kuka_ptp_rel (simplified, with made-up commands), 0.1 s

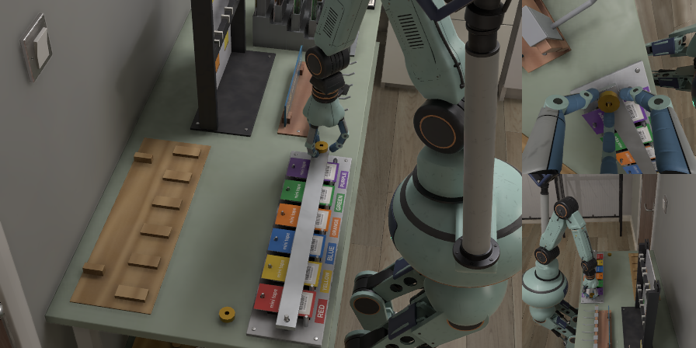R joints 27 14 143 16 16 -168, 241 -135 857, 0 1 -100, -59 81 0, 36, tips 0 -25 147, 23 13 147, -23 13 146. Torso joints 255. Base. Camera 104 1310 2121, 14 -72 -68, -98 -19 0

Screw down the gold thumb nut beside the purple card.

GRIP(28.4)
SET_thumb({thumb_x 0.0, thumb_y 2.4, thumb_z 0.0})
SET_index({index_x -1.5, index_y -0.8, index_z 0.0})
SET_middle({middle_x 1.2, middle_y -0.7, middle_z 0.0})
